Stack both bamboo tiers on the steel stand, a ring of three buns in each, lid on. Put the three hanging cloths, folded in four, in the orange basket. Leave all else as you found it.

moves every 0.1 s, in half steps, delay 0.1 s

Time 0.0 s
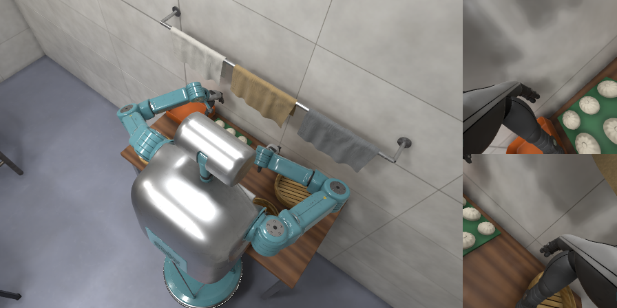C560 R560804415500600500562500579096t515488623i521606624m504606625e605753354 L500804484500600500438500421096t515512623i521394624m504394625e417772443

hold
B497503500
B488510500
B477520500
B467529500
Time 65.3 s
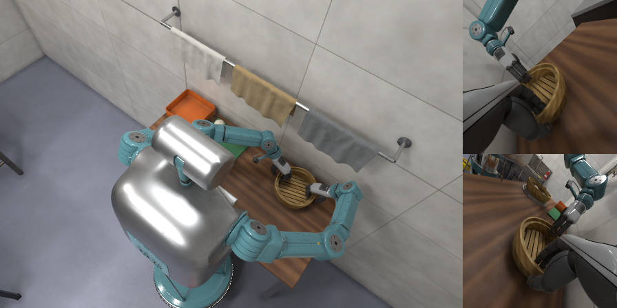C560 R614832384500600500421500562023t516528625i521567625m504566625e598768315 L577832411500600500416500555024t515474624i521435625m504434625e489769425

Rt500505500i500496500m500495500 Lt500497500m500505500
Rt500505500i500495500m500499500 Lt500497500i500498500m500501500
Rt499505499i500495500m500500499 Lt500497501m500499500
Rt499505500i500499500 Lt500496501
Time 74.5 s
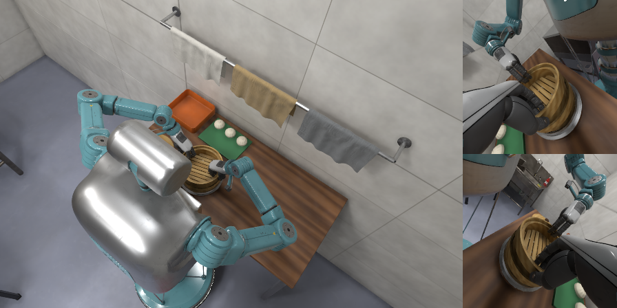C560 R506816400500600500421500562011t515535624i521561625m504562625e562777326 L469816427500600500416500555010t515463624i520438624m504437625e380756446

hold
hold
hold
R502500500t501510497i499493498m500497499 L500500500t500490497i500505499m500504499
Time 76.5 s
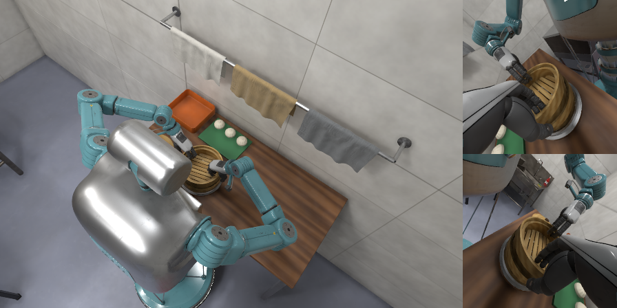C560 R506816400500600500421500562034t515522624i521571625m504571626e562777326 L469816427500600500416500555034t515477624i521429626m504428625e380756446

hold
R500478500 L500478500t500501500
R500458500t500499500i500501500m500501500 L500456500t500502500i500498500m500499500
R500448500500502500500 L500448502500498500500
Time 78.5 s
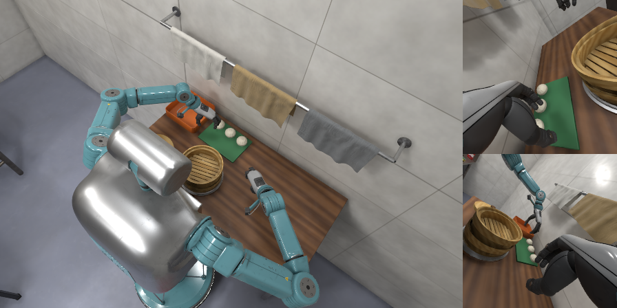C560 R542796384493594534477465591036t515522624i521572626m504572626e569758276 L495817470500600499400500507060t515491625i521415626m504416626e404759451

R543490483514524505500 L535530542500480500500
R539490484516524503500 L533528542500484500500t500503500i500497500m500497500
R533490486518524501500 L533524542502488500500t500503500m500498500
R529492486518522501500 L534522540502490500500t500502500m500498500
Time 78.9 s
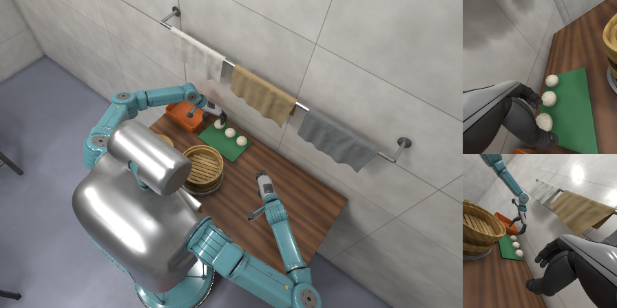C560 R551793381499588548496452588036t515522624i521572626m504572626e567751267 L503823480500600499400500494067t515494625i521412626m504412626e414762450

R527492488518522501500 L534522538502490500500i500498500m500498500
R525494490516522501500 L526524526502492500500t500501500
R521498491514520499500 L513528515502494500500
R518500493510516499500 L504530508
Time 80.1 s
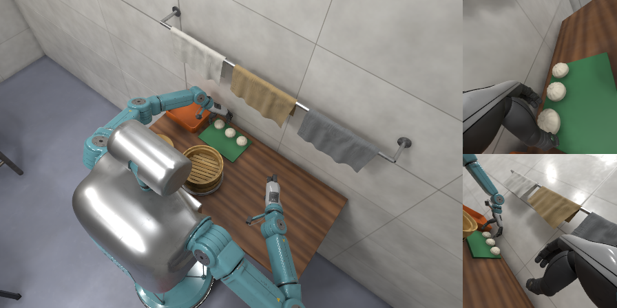C560 R558792379508581558511441580036t515522624i521572626m504572626e559758260 L507833485500600500401500490070t515496625i521410626m504411626e427765446

L500520504500508500500t500499500i500499500m500501500
L500520500t500499500i500499500
L500522500500502500500t500493500i500503500m500503500
L502520500t500500499i500502500m500501500
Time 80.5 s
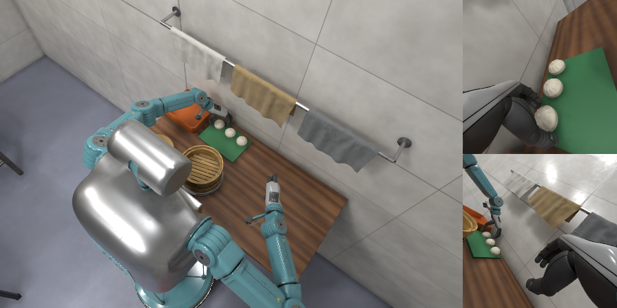C560 R558792379508581558511441580036t515522624i521572626m504572626e559758260 L507837486500600500400500493066t515493625i521410626m504412626e431767444

Lt500501500
L500504500i500501500
Li500501499
hold
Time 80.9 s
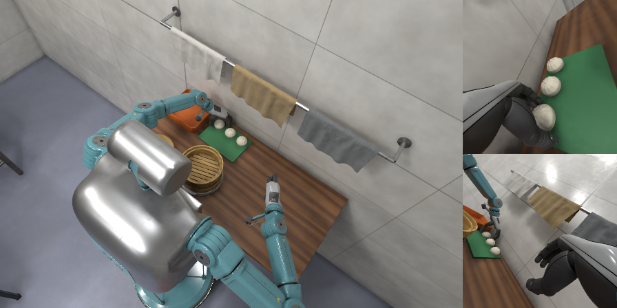C560 R558792379508581558511441580036t515522624i521572626m504572626e559758260 L507838486500600500400500493066t515493625i521413626m504413626e432768443

hold
Lt500496500i500504500m500505500
Li500506501
Lt500496500m500505500
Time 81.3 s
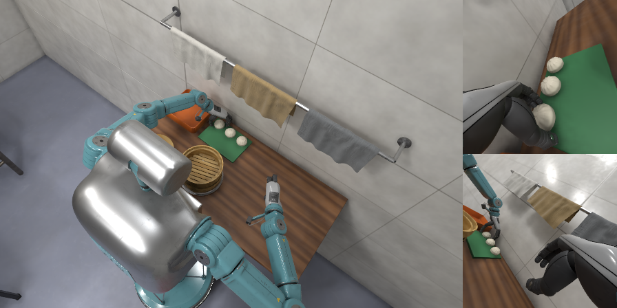C560 R558792379508581558511441580036t515522624i521572626m504572626e559758260 L507838486500600500400500493060t515491625i521416625m504416626e432768443

Lt500496500i500505500m500505500
Lt500496500i500504500m500505500
Lt500496500i500505500m500505500
Lt500496500i500505500m500506500
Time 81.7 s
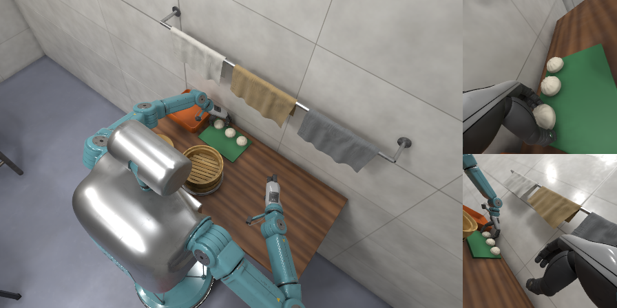C560 R558792379508581558511441580036t515522624i521572626m504572626e559758260 L507838486500600500400500493051t515487625i521422626m504422626e432768443

Lt500501500i500506500m500501500
Lt500497499i500502499m500501499
Lt500494499i500502499
Lt500493499m500501499
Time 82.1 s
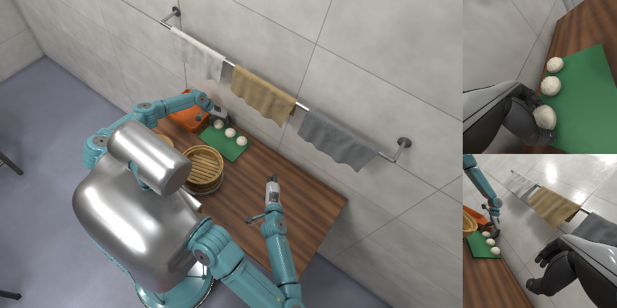C560 R558792379508581558511441580036t515522624i521572626m504572626e559758260 L507838486500600500400500493048t515487624i521424625m504423625e432768443

Lt500493500i500503500m500502500
Lt501495500m500503500
Li500504500
hold
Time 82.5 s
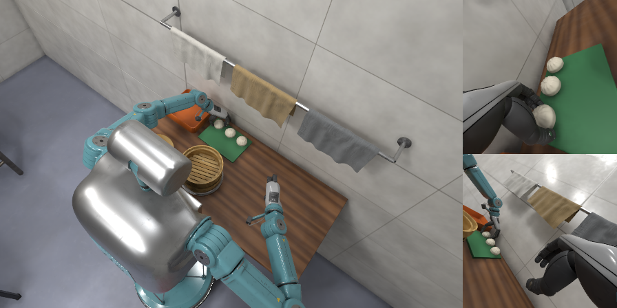C560 R558792379508581558511441580036t515522624i521572626m504572626e559758260 L507838486500600500400500493047t516486624i521424626m504424625e432768443

hold
L500482500
L500464500
L500450500500498500500
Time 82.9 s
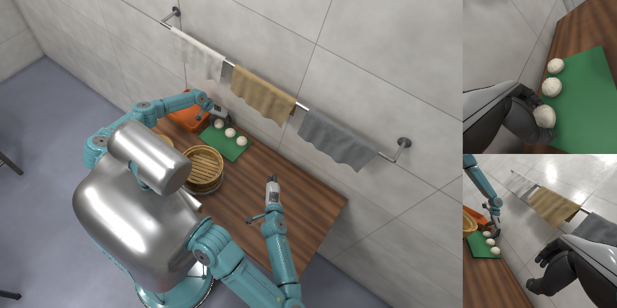C560 R558792379508581558511441580036t515522624i521572626m504572626e559758260 L507835486500600500400500493046t516486624i521425626m504424625e430766445

L500442498500494500500t500494500i500504500m500503500
L497440486500490500500
L496442474500486500500e449468521
L493446458500484500500e447466521
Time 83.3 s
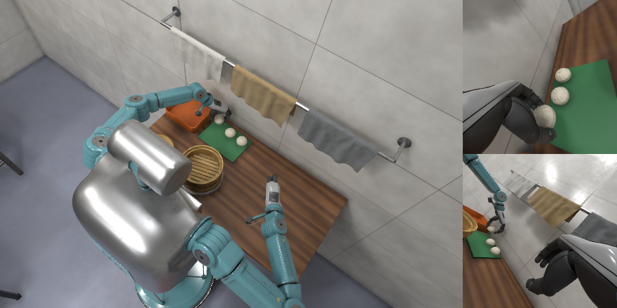C560 R558792379508581558511441580036t515522624i521572626m504572626e559758260 L507821482500600501401500485045t516485625i521425626m504425626e421761449

L493446448498482500500
L492452438498482500500
L492454432498484500500
L490460428498484498500
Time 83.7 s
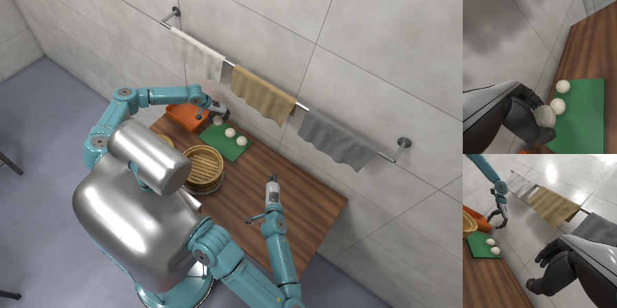C560 R558792379508581558511441580036t515522624i521572626m504572626e559758260 L505812471500600500403500474045t516485625i521425626m504425626e411756452

L490468428498482498500
L490478430498482500500
L492486432500480502500
L492490436500476500500
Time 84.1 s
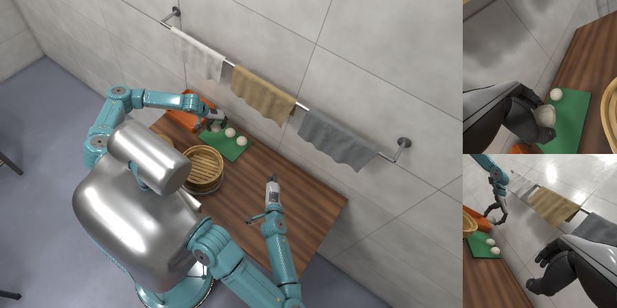C560 R558792379508581558511441580036t515522624i521572626m504572626e559758260 L503807454500600501409500459044t516485625i521426626m504425626e408756452

L492492436498472500500
L492496434498470500500
L492496432500470500500
L492496432500470500500e534514492
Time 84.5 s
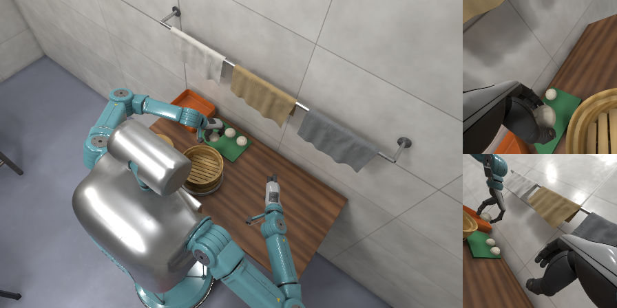C560 R558792379508581558511442580036t515522624i521572626m504572626e559758260 L501806440501600500420501440044t516485625i521426626m504425626e411759451

L492496432498470500500
L490498432498470502500
L490498432500470502500
L492498434500470500500
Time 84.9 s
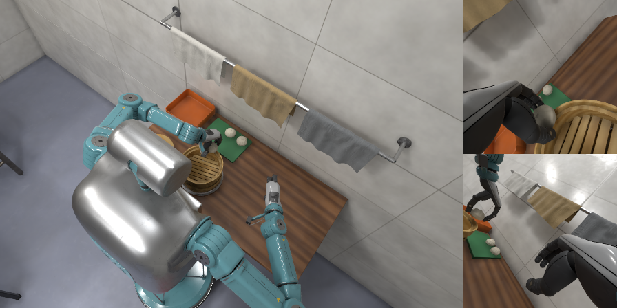C560 R558792379508581558511442580036t515522624i521572626m504572626e559758260 L499805426501600500435500424044t516485625i521426626m504425626e420764448

L492500436500470500500
L490504436500472502500e560526470
L492510436500474502500e561514474
L493526444500480500500e551502481
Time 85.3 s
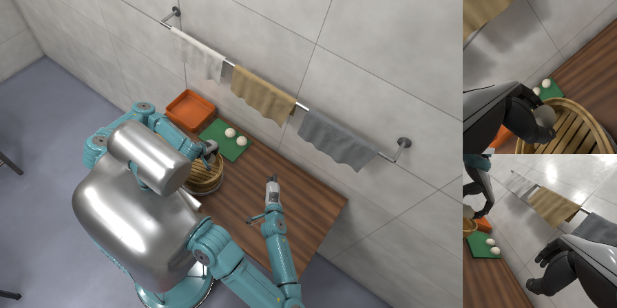C560 R558792379508581558511441580036t515522624i521572626m504572626e559758260 L497806412501600500451500413044t516485625i521426626m504425626e432769442

L493542458500484500500e537498486
L497552478e517506489
L500552492e500514492
L500546498t499495499i500503499m500502499e492516494
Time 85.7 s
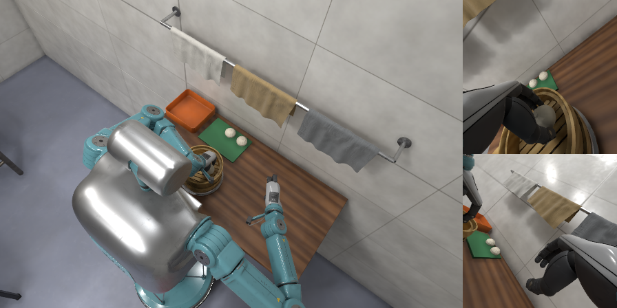C560 R558792379508581558511442580036t515522624i521572626m504572626e559758260 L497817408500600500456500410044t516485625i521426626m504425626e437770440

L500534500
L500518500
L498506500
hold
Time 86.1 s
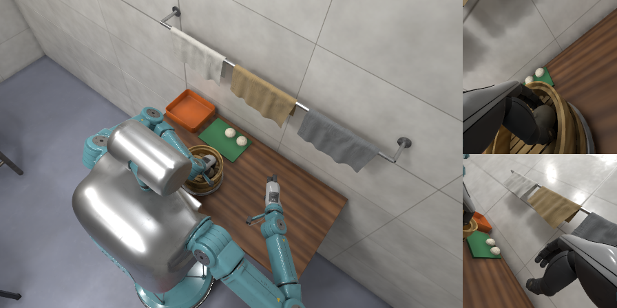C560 R558792379508581558511442580036t515522624i521572626m504572626e559758260 L497820408500600500456500410044t515485624i521426625m504426625e436772439

hold
hold
L500502500
L500504500
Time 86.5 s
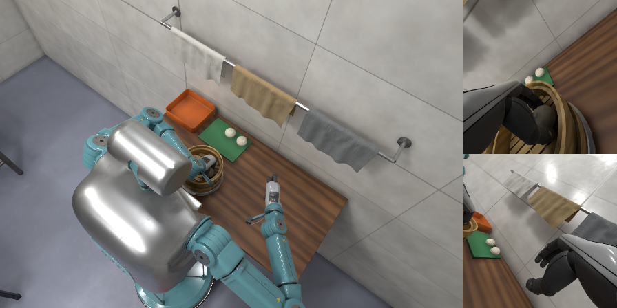C560 R558792379508581558511441580036t515522624i521572626m504572626e559758260 L497821408500600500456500410044t515485624i521426625m504426625e436772439

L500506500
L502506500
L502506500
L500504500
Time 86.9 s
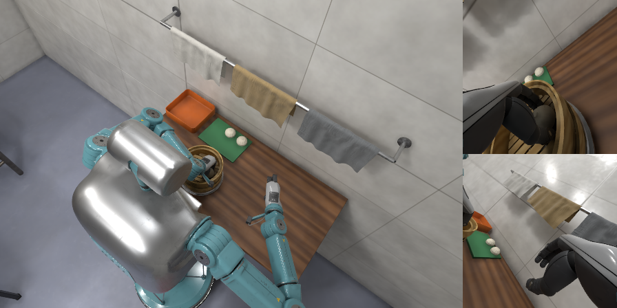C560 R558792379508581558511441580036t515522624i521572626m504572626e559758260 L497822408500600500456500410044t515485624i521426625m504426625e435773439

hold
hold
Lt501495500
hold
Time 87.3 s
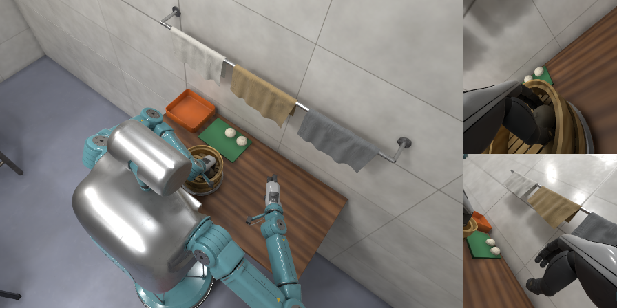C560 R558792379508581558511441580036t515522624i521572626m504572626e559758260 L497822408500600500456500410044t515485624i521426625m504426625e435773439

hold
Lt500497500i500501500m500501500
Lt499500500i500501500m500500501
Lt500501500i500499500m500499500
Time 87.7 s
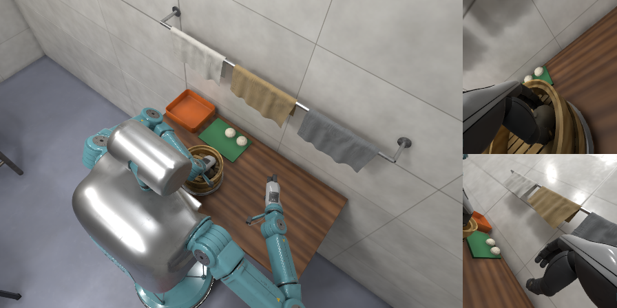C560 R558792379508581558511441580036t515522624i521572626m504572626e559758260 L497822408500600500456500410045t515485625i521426625m504425626e435773439

Lt500502500i500498500m500498500
Lt500502500i500497500m500497500
Lt500503500i500497500m500497500
hold
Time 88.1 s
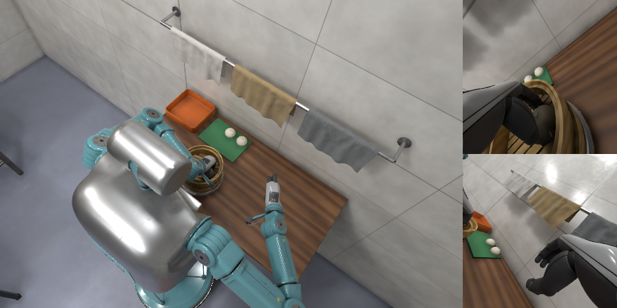C560 R558792379508581558511441580036t515522624i521572626m504572626e559758260 L497822408500600500456500410050t515488625i521423625m504422626e435773439

Lt500501500i500497500m500497500
Lt500503500i500494500m500494500
Lt500502500
hold
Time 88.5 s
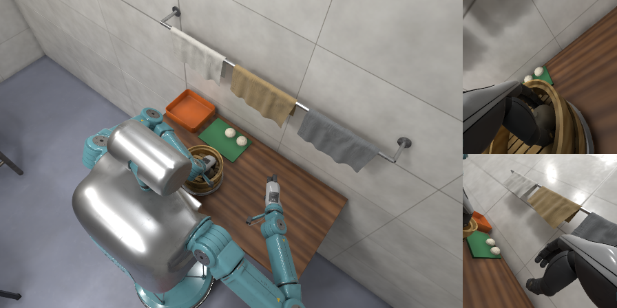C560 R558792379508581558511441580036t515522624i521572626m504572626e559758260 L497822408500600500456500410059t515490625i521417625m504417626e435773439

hold
hold
hold
L500478500
